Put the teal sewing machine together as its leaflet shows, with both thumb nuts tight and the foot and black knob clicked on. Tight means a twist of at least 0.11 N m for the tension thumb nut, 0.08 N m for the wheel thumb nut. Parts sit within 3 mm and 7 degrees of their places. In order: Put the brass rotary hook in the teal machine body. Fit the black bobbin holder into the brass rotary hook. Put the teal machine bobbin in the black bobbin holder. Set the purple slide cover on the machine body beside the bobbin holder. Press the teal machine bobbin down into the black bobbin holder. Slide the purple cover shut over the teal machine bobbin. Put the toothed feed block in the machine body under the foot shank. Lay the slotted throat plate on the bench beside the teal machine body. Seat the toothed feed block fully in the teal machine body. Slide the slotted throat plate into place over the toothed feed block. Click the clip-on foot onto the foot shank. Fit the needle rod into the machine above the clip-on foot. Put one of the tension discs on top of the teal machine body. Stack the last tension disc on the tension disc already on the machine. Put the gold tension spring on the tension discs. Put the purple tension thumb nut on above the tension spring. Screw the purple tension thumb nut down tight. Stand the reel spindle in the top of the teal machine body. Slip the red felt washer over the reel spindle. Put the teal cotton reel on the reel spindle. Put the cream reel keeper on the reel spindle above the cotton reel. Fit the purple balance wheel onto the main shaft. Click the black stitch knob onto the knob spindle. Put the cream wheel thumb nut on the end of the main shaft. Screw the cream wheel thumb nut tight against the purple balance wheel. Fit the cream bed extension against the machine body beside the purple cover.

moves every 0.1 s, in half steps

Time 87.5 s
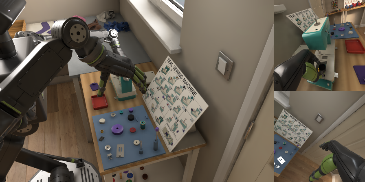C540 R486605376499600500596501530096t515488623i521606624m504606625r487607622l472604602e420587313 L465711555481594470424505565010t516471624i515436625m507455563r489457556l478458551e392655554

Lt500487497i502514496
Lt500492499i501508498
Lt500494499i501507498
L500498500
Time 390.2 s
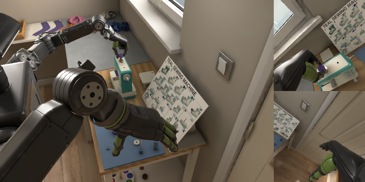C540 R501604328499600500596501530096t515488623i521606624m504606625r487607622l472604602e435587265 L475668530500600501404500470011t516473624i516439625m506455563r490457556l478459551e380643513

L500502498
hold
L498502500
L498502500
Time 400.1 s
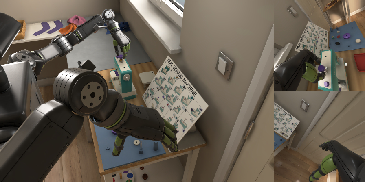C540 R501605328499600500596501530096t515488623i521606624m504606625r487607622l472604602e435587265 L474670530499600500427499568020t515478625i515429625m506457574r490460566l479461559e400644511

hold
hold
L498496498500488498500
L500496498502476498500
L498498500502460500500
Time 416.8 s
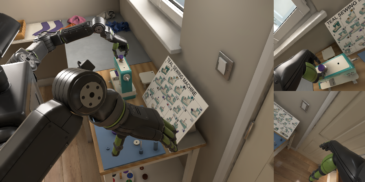C540 R500604327499600500596501530096t515488623i521606624m504606625r487607622l472604602e435587265 L474670530499600501409500458019t515477625i515429625m506457574r490460566l479461559e379641513

L500498500500410498500
L500498500500416498500
L498498500500426500500
L498498500500448502500
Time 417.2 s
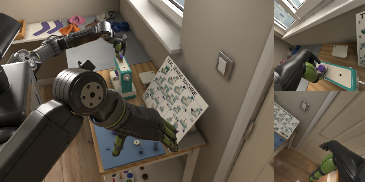C540 R501604327499600500596501530096t515488623i521606624m504606625r487607622l472604602e435587265 L474670530501600501450501413019t515477625i515429625m506457574r490460566l479461559e388646512

L498498498500476502500
hold
hold
Lt500494500i500505500
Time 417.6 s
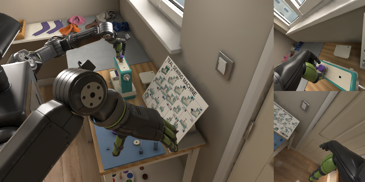C540 R501605327499600500596501530096t515488623i521606624m504606625r487607622l472604602e435587265 L474670530500600501460501409019t515477625i515429625m506457574r490460566l479461559e391647512

hold
Li500505500
Lt500499500i500505500
L498498500i500505500
Lt500499500i500501500
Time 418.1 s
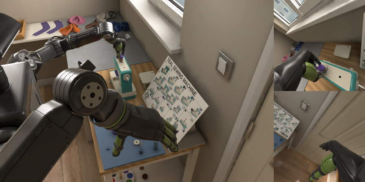C540 R501605327499600500596501530096t515488623i521606624m504606625r487607622l472604602e435587265 L474670530500600500460500409012t515473625i515436626m506457574r490460566l479461559e391647512

Lt500491498i501507498m500500499r500500499
Lt501483495i502514495m500500497r500500497l500500497
Lt502478493i503519493
Lm500500497r500500497
L498498500500514500500t502479493i503519493m500500497r500500497l501500498
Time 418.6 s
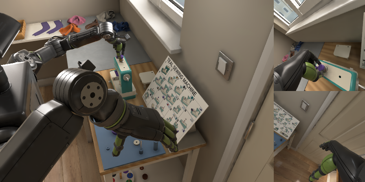C540 R501605327499600500596501530096t515488623i521606624m504606625r487607622l472604602e435587265 L474670530500600500459500409009t515471624i515437625m507456571r490460563l479461557e391647512

L498498500500542500500m500500497l501499498
L498498500500566500500m500500497r500500497l501499498e449472509
L500498498498584500500m500500497r500500497l500500498
L500498498498592500500
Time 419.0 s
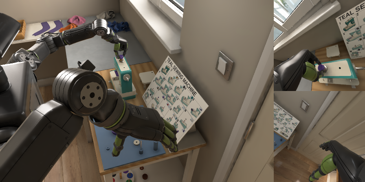C540 R500604327499600500596501530096t515488623i521606624m504606625r487607622l472604602e435587265 L474670530499600500419499442009t516470624i515437625m507456567r491460559l479460554e382643513

L500496498498594500500m500500497r500499497l500500498
L500496498500594500500
L501496496500594498500m500500497l500499498
L499496496498594498500
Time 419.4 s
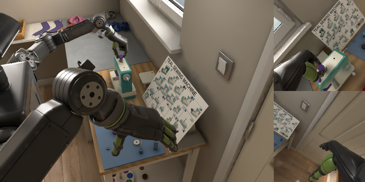C540 R500604328499600500596501530096t515488623i521606624m504606625r487607622l472604602e435587265 L474670530499600501400499508009t516470624i515437625m507456564r491459557l479459552e381642513

L498496498498596500500m500499498r499499499l500499499
L499496496500590500500
L499496496502578500500
L499496496502554500500r500498499l500499500
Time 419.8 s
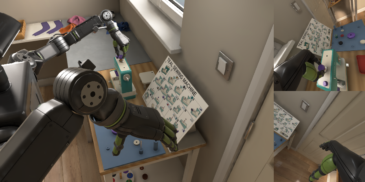C540 R501604328499600500596501530096t515488623i521606624m504606625r487607622l472604602e435587265 L474670530500600501424499564010t516471624i515437625m507455563r490458556l478459551e396644512

L499496496500526500500
hold
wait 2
Lt500489497i501510497
Lt500499500i500501500
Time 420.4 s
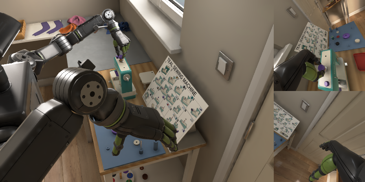C540 R501604328499600500596501530096t515488623i521606624m504606625r487607622l472604602e435587265 L474670530500600500428500569010t516471624i515437625m507455563r490457556l478458551e400644511

Lt500502500i500498500
Lt500504500i500496500
Lt500505500i500493500m500500502r500501502l500501501
Lt500504499m500503504r500504503l501502505
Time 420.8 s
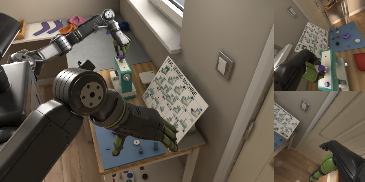C540 R501604328499600500596501530096t515488623i521606624m504606625r487607622l472604602e435587265 L474670529500600500428500569015t515475625i515434625m507455563r490457556l478458551e400644511

Lm500500506r500501505l500501503
Lt500501500i500499500m500500506r500501504l501502506
L498498500500494500500t500499500m499500506r500500507
L498498500500482500500m499500505r500501505
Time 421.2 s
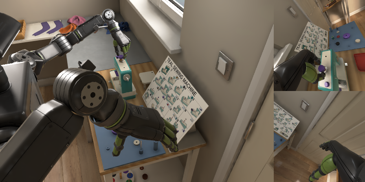C540 R501605328499600500596501530096t515488623i521606624m504606625r487607622l472604602e435587265 L474670530500600500427499568020t515478624i515429625m507456570r490459562l479461557e399644511

L496498499502468500500t500499500m500501503r500500504l500500502
L498496500502452500500m500500502
L498496500500434498500l500500501
L498498500500420498500e427484509
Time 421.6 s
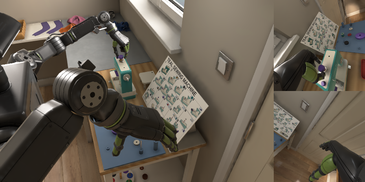C540 R501604328499600500596501530096t515488623i521606624m504606625r487607622l472604602e435587265 L474670530499600501408499538019t515477624i515429625m506457574r490459566l479461559e389644513

L498498498500414498500
L500498498500412498500
L500498500498412498500
L500498500498410498500
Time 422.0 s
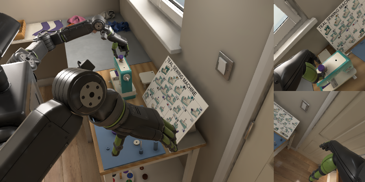C540 R500604327499600500596501530096t515488623i521606624m504606625r487607622l472604602e435587265 L474670530500600501403500474019t515477624i515429625m506457574r490459566l479461559e378640514

L500498500500410500500
L500498500500410500500
L498498500500416500500
L498498500500428500500
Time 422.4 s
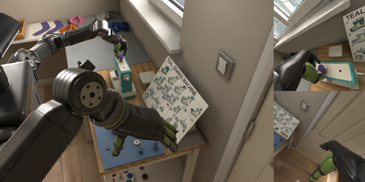C540 R501604327499600500596501530096t515488623i521606624m504606625r487607622l472604602e435587265 L474670530500600500439500421019t515477624i515429625m506457574r490459566l479461559e385644513

L498498500500448500500
L498498498500474502500
hold
L498498500500500500500
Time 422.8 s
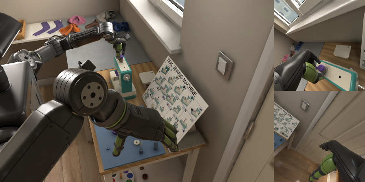C540 R501605327499600500596501530096t515488623i521606624m504606625r487607622l472604602e435587265 L474670530500600500460500408019t515477624i515429625m506457574r490459566l479461559e391646512

Lt500496500i500505500
hold
Lt500496500
Lt500496500i500505500
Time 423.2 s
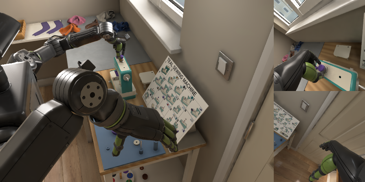C540 R501604327499600500596501530096t515488623i521606624m504606625r487607622l472604602e435587265 L474670530500600500460500409014t515474624i515433625m506457574r490459566l479461559e391646512

Lt500496500i500505500
Lt500501500i500505500
Lt500499500i500502500
Lt500491498i501508498m500500499r500500499l500500499
Lt501483495i502515495m500500497r500500497l501500497
Lt502479493i503519493
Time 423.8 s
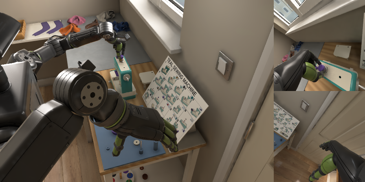C540 R501605327499600500596501530096t515488623i521606624m504606625r487607622l472604602e435587265 L474670530500600500460500409010t515472624i515437626m506457573r490459565l479461558e391646512

L498498498500516500500m500500497r500500497
L498498498500542500500t502479494i503520493m500500497r500500497l501500498
L498498498500566500500m500500497l500500498
L498498498500582500500m500500497r500500497l500500498
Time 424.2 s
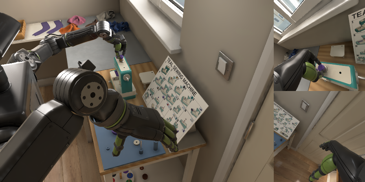C540 R501604328499600500595501530096t515488623i521606624m504606625r487607622l472604602e435587265 L474670530500600500435500424009t515471624i515437625m506457569r491460561l479461555e384644513

L498498498498592500500m500500497r500500497l500500498
L498498498498594500500
L500498498500594500500m500500497r499499497l500499498
L501496496500594500500
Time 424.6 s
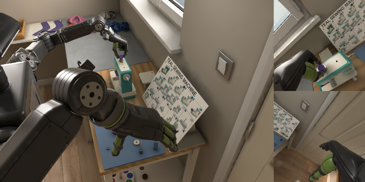C540 R500604328499600500596501530096t515488623i521606624m504606625r487607622l472604602e435587265 L474670530499600500402499482009t515471624i515437626m506457566r490460558l479461553e379641514

L499496496500594500500
L498498498500594500500m500499498r500499499l500499499
L498498498500590500500
L499496496500578500500
